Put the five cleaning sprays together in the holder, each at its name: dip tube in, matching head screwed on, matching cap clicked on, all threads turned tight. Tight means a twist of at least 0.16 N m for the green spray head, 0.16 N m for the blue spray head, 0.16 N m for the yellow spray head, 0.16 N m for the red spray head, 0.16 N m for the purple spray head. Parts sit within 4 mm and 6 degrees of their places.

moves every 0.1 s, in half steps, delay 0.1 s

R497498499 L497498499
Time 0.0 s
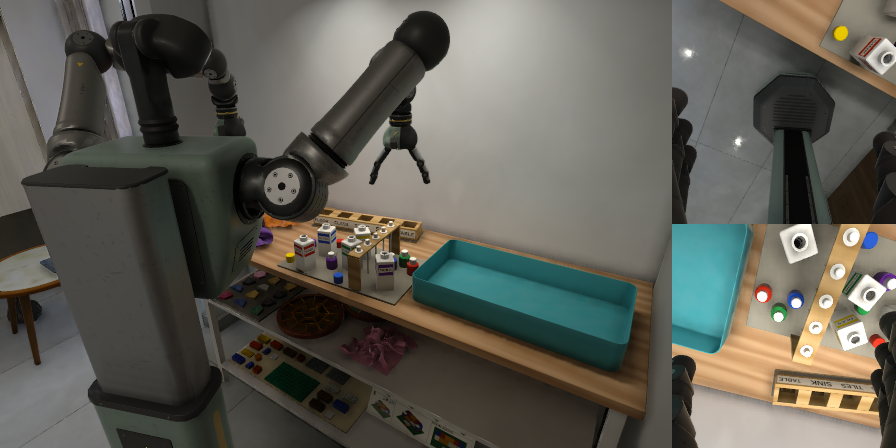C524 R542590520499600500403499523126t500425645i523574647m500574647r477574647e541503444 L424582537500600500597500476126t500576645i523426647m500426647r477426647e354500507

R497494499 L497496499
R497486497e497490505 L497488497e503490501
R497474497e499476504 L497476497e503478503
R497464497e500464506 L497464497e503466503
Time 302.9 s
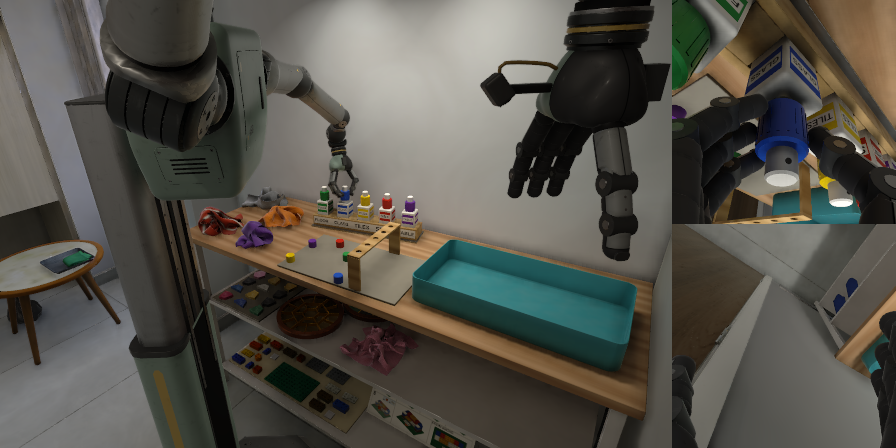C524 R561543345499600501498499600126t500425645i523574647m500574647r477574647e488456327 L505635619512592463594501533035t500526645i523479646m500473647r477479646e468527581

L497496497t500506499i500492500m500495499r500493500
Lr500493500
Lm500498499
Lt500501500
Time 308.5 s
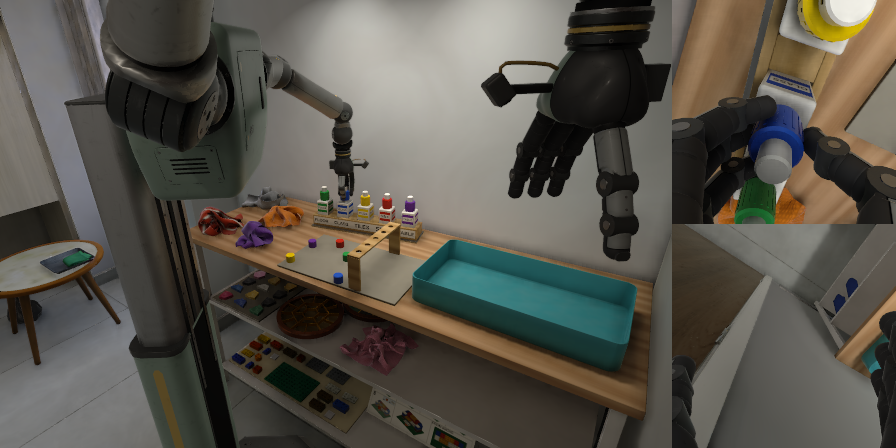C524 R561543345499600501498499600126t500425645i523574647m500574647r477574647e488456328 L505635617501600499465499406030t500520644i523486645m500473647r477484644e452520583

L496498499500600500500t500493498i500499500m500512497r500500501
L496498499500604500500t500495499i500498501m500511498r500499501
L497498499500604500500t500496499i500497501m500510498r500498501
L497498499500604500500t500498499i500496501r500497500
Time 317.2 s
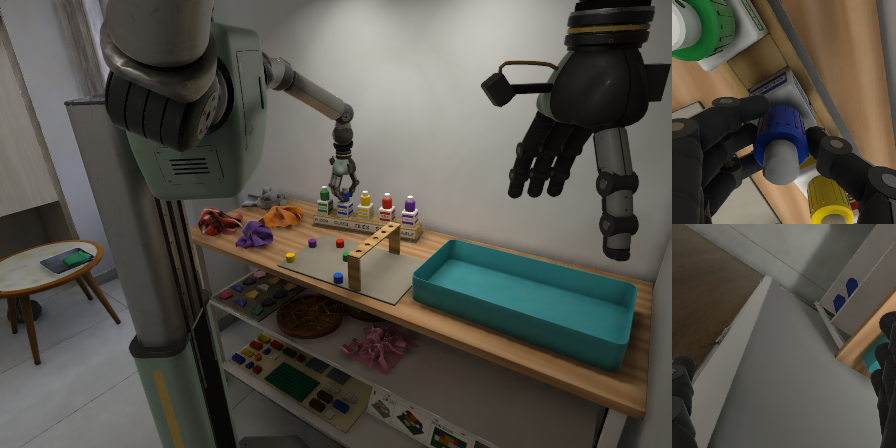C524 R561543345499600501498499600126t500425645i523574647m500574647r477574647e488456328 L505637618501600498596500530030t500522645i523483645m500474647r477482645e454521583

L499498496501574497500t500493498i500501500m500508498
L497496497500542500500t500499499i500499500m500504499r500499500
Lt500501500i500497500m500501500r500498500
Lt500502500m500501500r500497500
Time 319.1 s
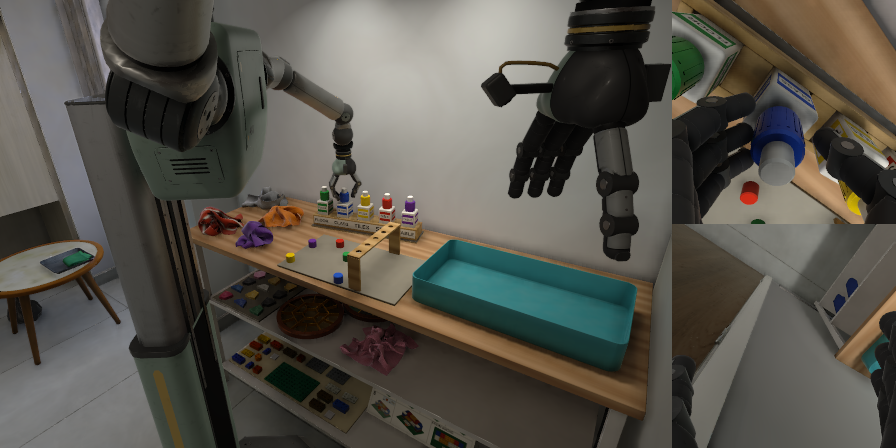C524 R561543345499600501498499600126t500425645i523574647m500574647r477574647e488456328 L505637618501600498599499516043t500531645i523471647m500470646r477471646e454521583

L497498499500394500500
L497498499500392500500
L497498497500392500500
L497496499500392500500
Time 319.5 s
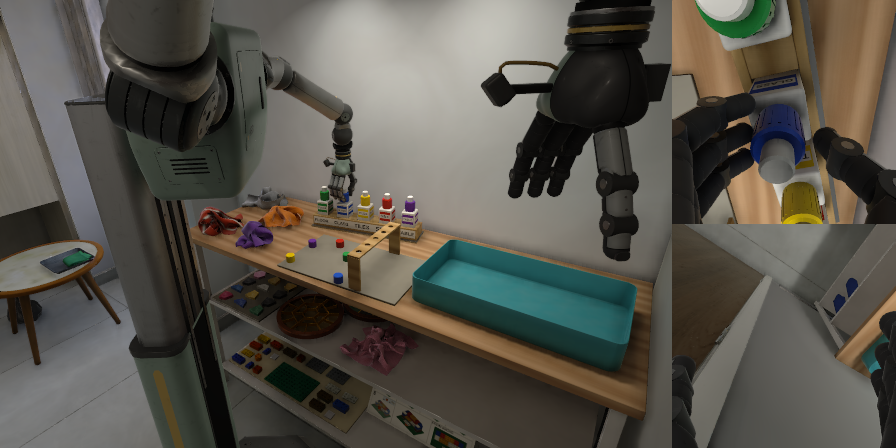C524 R561543345499600501498499600126t500425645i523574647m500574647r477574647e488456328 L505637618501600499552501585043t500531645i523471647m500470646r477471646e453521583

L497496499500392500500
L497498497500392500500
L497498497500390500500
L499498498498392501500
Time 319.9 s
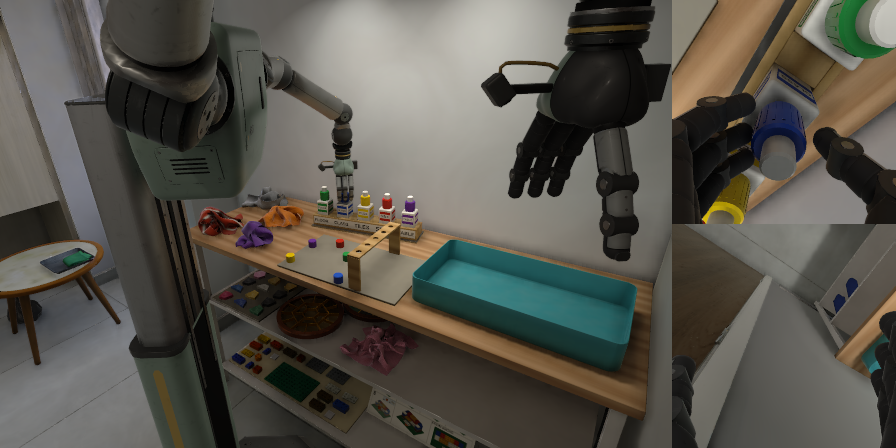C524 R561543345499600501498499600126t500425645i523574647m500574647r477574647e488456328 L505637618501600499484501599043t500531645i523471647m500470646r477471646e453520583

L497498499498394501500
L497498497500392500500
L497496497500392500500
L497496497500392500500
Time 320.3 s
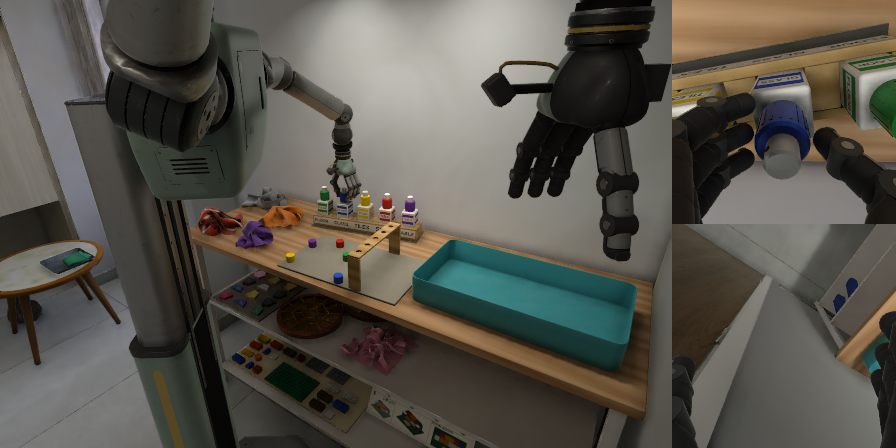C524 R561543345499600501498499600126t500425645i523574647m500574647r477574647e488456328 L505637618501600499413502549043t500531645i523471647m500470646r477471646e453520583

L497498497500390500500
L497498499500392500500
L499498498500392500500
L499498496500390500500
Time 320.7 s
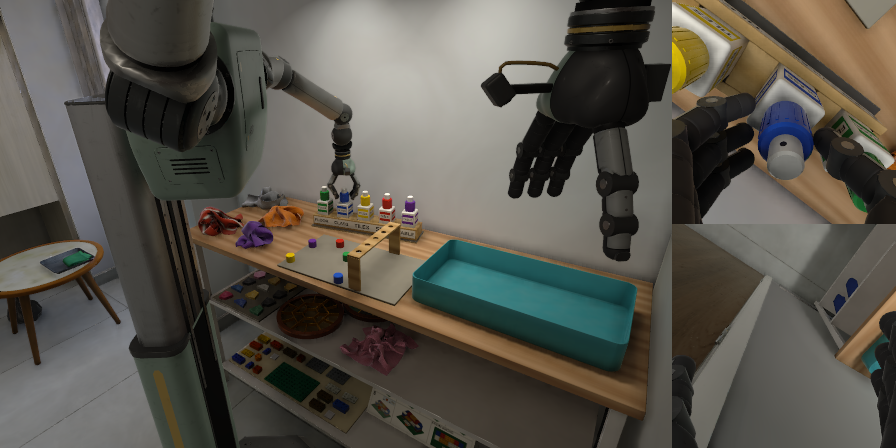C524 R561543345499600501498499600126t500425645i523574647m500574647r477574647e488456328 L504637618501600499402501480043t500531645i523471647m500470646r477471646e453520583

L499498496500390500500
L497496499500394500500t500499500i500502500m500501500r500501500
L497498497500408500500t500495500i500505500m500505500r500504500
L497498497500428500500
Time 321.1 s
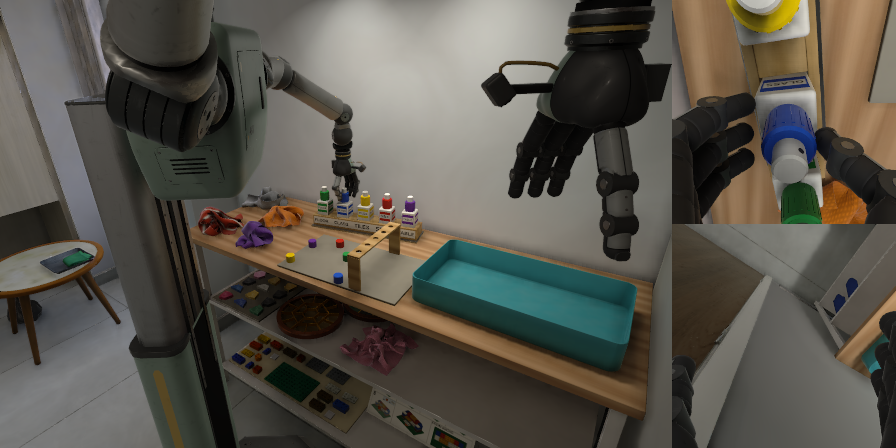C524 R561543345499600501498499600126t500425645i523574647m500574647r477574647e488456328 L505637617501600499454499411042t500530645i523472647m500471646r477471646e453520583

L499496496500460500500t500495500i500505500r500504500
L498496494500490500500t500495500i500504500m500504500r500504500
L496498495500526500500m500505500r500504500
L495498497500556500500t500495499m500503500r500501500
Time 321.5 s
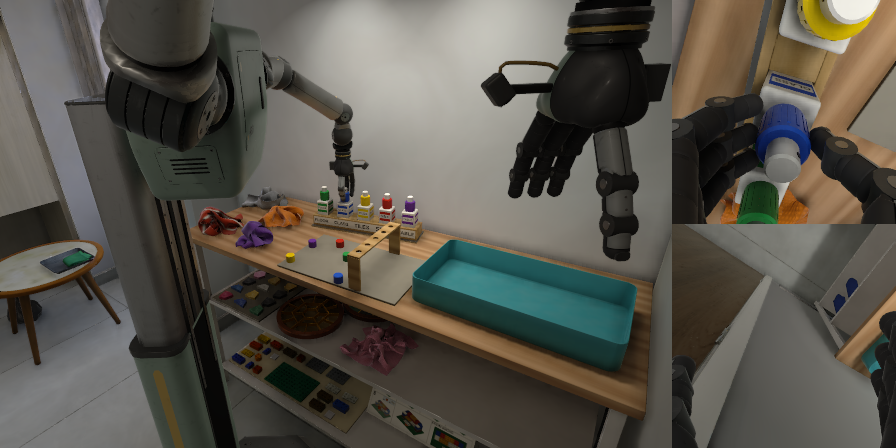C524 R561543345499600501498499600126t500425645i523574647m500574647r477574647e488456328 L504637617501600499474499403034t500526645i523478647m500475647r477476646e453520583

L497498499499582498500t500490497i500504499m500506499r500503499
L497498499499600498500t500485494i500507497m500508497r500505498
L496498501502608499500t500486495i500506498
L496498501502608499500t500486496i500506499m500512497r500506499
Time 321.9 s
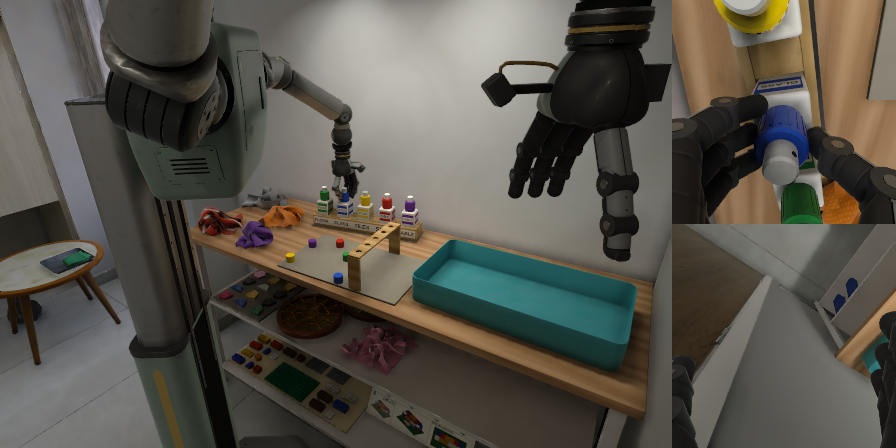C524 R561543345499600501498499600126t500425645i523574647m500574647r477574647e488456328 L504637617501600498422500438030t500521644i523483645m500474647r477480645e453520583

L496498501500608500500t500489497m500515497
L498498501500610500500m500516496
L497498499500608500500t500491497m500514497r500502500
L497498499500608500500t500493498i500499500m500512497r500501500
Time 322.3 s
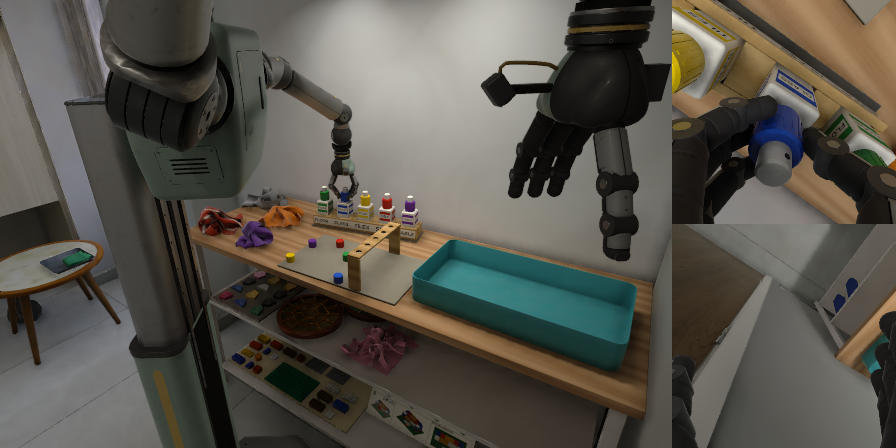C524 R561543345499600501498499600126t500425645i523574647m500574647r477574647e488456328 L504637618501600499401501514030t500520644i523487645m500473647r477484645e453520583

L500498500500608500500t500496499i500498501m500510498r500498501
L500498500502608499500t500498500i500497501m500509498r500497501
L500498500502608499500t500499500i500497501m500508499r500496501
L500498500500610500500t500499500i500497501
